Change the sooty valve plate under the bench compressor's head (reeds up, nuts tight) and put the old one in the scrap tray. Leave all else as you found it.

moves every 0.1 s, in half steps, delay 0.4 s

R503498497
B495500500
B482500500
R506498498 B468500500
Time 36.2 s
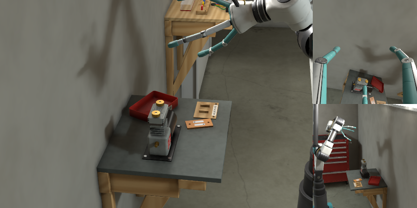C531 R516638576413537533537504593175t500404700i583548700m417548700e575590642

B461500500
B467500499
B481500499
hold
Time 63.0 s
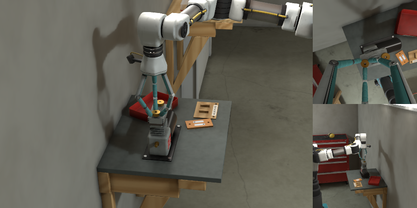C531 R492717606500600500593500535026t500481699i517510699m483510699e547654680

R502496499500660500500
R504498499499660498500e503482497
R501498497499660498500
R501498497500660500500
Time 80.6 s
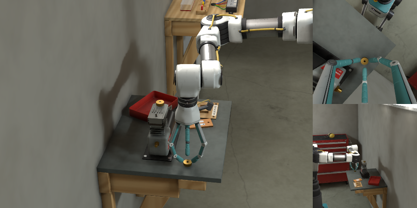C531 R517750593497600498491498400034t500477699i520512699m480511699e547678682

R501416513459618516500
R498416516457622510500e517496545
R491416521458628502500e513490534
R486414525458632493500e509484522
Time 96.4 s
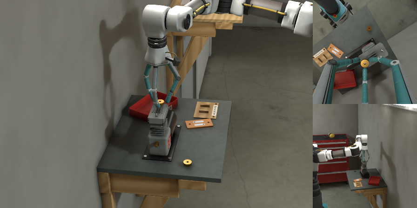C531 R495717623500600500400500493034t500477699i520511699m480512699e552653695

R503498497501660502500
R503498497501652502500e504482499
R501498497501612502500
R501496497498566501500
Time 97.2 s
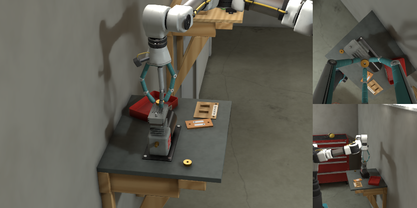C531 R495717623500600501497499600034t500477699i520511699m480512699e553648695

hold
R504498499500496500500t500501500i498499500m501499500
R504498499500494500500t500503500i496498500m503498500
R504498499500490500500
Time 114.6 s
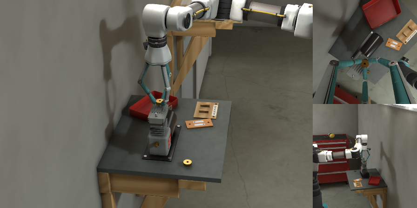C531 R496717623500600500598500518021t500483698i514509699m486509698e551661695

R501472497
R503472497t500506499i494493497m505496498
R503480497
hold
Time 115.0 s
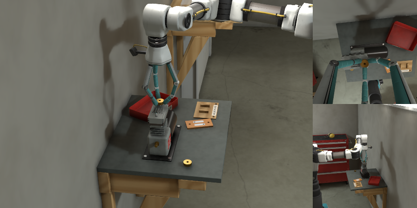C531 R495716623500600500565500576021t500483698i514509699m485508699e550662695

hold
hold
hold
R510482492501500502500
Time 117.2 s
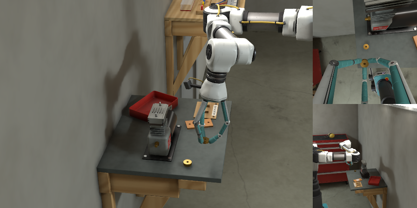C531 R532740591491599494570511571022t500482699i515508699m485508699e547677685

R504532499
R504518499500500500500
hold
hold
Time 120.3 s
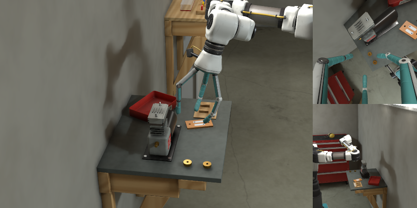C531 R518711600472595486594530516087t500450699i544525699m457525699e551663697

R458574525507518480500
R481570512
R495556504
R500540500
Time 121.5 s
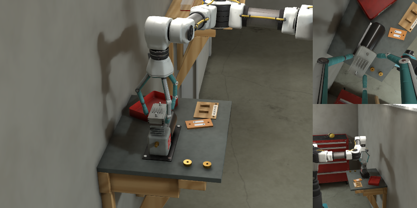C531 R497723614500600500599500483087t500450699i544525699m457525699e548667689

Rt500503500i496498500m504498500
Rt500505499i494496499m506496499
Rt500510498i489493498m511493498
R503492497i489493498
R503480497t500514498i488491498m512491498
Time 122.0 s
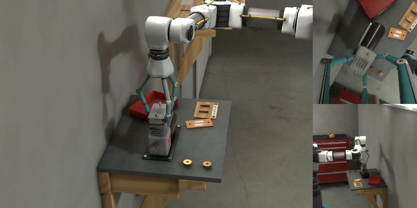C531 R497723614500600500599500483068t500459700i535521699m466521699e548667689

R503466497
R501456497
R504450499e501464497
R504448499e504450500
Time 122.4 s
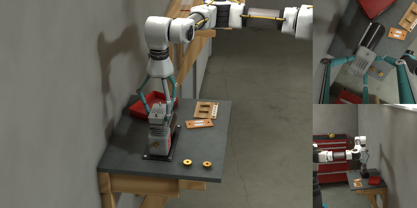C531 R497723614500600500599500483061t500460699i529520699m471520699e548667689

R519444499498500507500t500512498i495492498m505492498e512442519
R545440500495500515500i495493498m505493498e520456546
R579452499490500530500i496493499m504493499e535474583
R611478504486500542500
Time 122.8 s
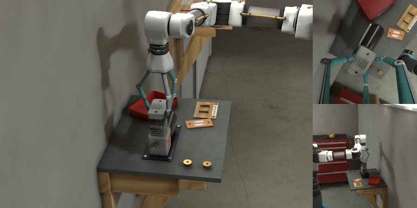C531 R497717614500600500599500483058t500460699i526520699m474519699e548662688

R628516504484500547500i495492498m505492498
R629560501484500536500
R613600499
R585630497496500500500
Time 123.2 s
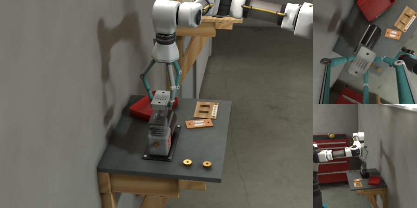C531 R503710614491600497598509483058t500460699i526520699m474520699e552656698

R558644495504500483500e499590503
R536650492512500465500e483582474
R519646493517498455500e476572456
R509632494517498457500e477558453
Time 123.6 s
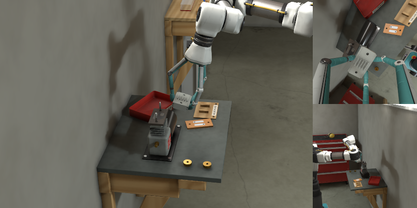C531 R520719614472595490595526482057t500460699i526520698m475519698e558665711

R503612497513500467500
R504586499508500482500
R504562499
R502542499t500513498i494492498m506492498
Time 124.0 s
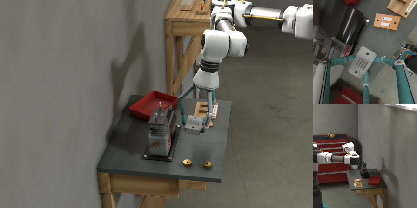C531 R527742614489599495598510483057t500460699i526520698m475519698e555676705

R501528497
hold
hold
hold
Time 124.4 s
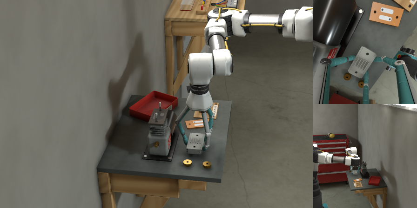C531 R527756614500600500599500483057t500460699i526520698m475519698e554682702

hold
Rt500512499i496493499m504493499
R502496499t500504499i503497500m497497500
Rt500495500i513503501m487503501
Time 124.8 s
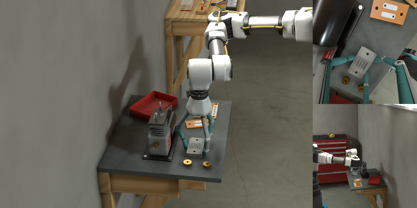C531 R527759614500600500599500483057t500460699i526520698m475520698e554683702

R502492499t500490500i517505501m482505501
R502478499t500490501i516505501m483506501
R504460499t500495500i507503500m493503500
R504428499498500505500t500499500i501501500
R504400499494500513500m501500500
R502374499489500528500
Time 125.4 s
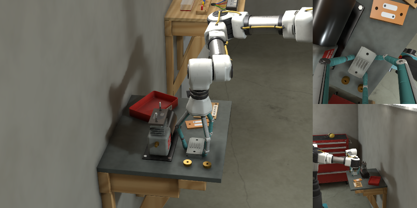C531 R527759614500600500599500483082t500452699i541524699m460523699e554683702

R501360502484500541500e525438553
R492354501484500543500
R481352501485500538500
R461358500491500527500
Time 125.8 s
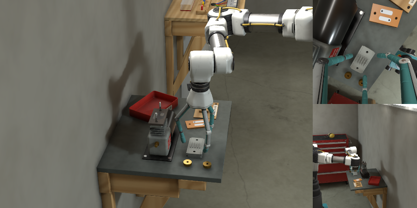C531 R527748614496600498599504483089t500449699i544525699m456525699e555677705

R439366498497500514500
R409390497506502493500
R386418493511502474500
R374466491516500457500
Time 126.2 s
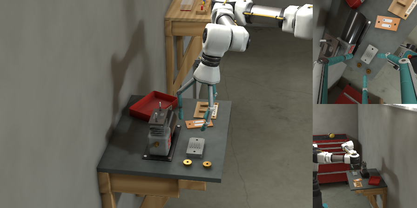C531 R524726614475596490596523482089t500449699i544525700m456525700e558667711

R378510490518500452500
R412552494513500461500e460510402
R447576495509500475500e477526440
R478580500
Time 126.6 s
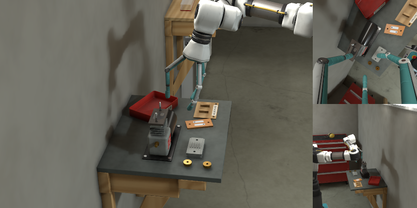C531 R510709614478597492596520482089t500449699i544525700m456525700e554659702

R494568502
R500552500
R500538500
hold
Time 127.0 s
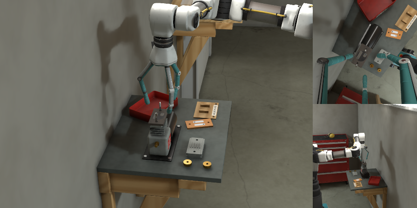C531 R498717613499600500599501483089t500449699i544525700m456525700e549661689

hold
R501502497
hold
hold
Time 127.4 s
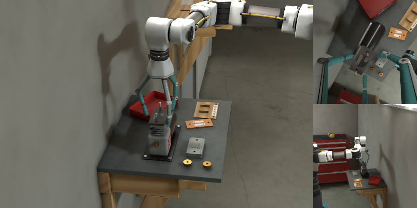C531 R497725614500600500599500483089t500449699i544525700m456525700e548665690

Rt500506500i495497500m505497500
Rt500511500i490494500m510494500
Rt500512500i490494500m510494500
Rt500501500i498499500m502499500
Rt500505499i494497499m506497499
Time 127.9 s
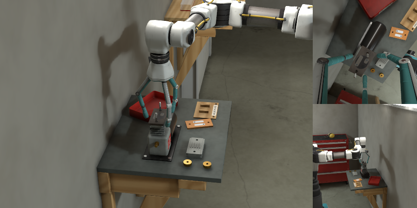C531 R497727614500600500599500483088t500449699i544525700m456525700e548665690

Rt500509499i489493498m511493498
Rt500513498i486491497m514491497
Ri490492498m509492498
R504490499t500515497i493491498m508491498
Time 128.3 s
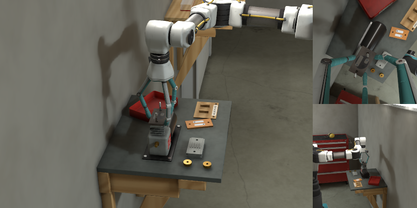C531 R497727614500600500599500483069t500459699i535521700m465521700e548665690

R504480499t500514498m506491499
R504468499i495490499m505490499
R503460497
R503454497i496489498m504489498
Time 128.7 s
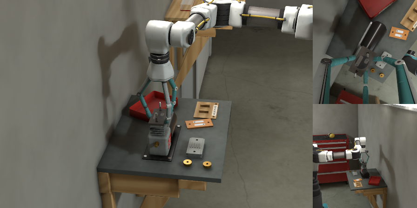C531 R497727614500600500599500483058t500461699i527519698m473519698e548665690

R501454497
R503448501
R501440504
R502432527499504509500i497489499m503490499
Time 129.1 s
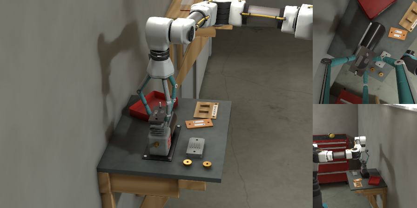C531 R497722614499600500599501483057t500460699i527518699m473518699e548663689

R503430563495508521500e532470578
R502440604492514535500
R504458636490518547500i498489498m502489498
R504482649492522546500
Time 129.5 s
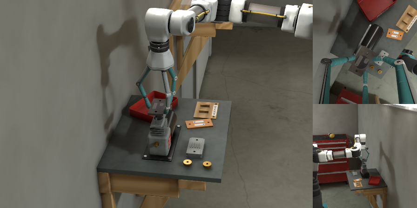C531 R497715614499600500599501483057t500460699i527518698m473518699e549659689

R502498654494522541500
R499512651496524529500
R496524648500524517500e582530601
R493538642502524506500e575524582
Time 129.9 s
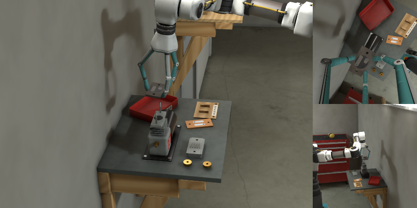C531 R495706630481598497595518476058t500460699i528517699m473517699e559658711

R494556638503524497500
R491576626505526490500
R492596611504526483500
R492612589505526481500
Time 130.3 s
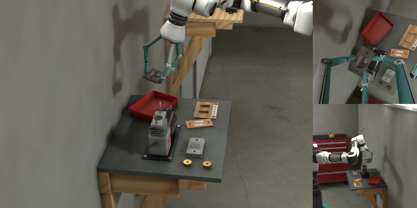C531 R493708654465594498588532463058t500460699i528517699m473517699e572663729

R493620565503522481500
R496616545502518484500
R498604527502512489500
R499582513502508493500
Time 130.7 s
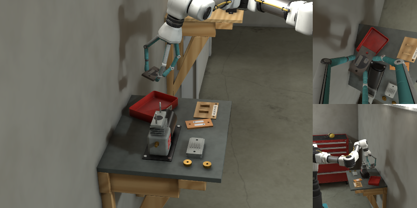C531 R492720674471596504584527452058t500460699i528517699m473517699e577668734

R501560504
R503538501
hold
hold
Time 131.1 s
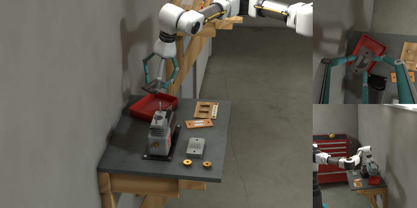C531 R491738681480598507581521445058t500460699i528517699m473517699e577674734

hold
hold
hold
hold
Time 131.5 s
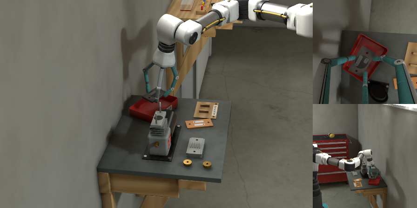C531 R491745682481598508580520444058t500460699i528517699m473517699e577677734

hold
R503494497
Re501494502
hold
R501496497
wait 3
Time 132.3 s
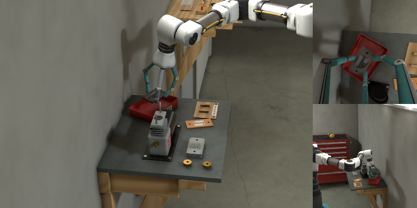C531 R491745682481598508580520444058t500460699i528517699m473517699e577676734

R502510493
R501526491
R498544490500498500500
R495550493
R494546496
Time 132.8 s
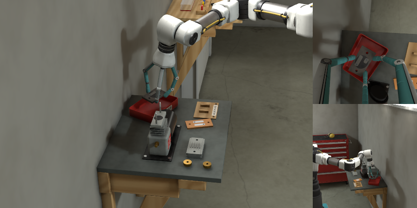C531 R491745682481598508580520444058t500460699i528517699m473517699e577676734

R495538498
R497528499
R497520499
R500512500
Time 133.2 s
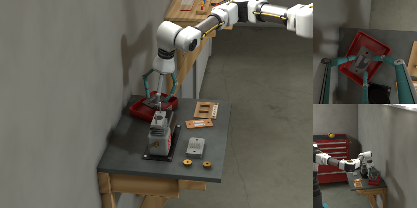C531 R491753681481598508581520445058t500460699i528517699m473517699e576679733

hold
hold
hold
R501498497t500508499i499495500m501495500
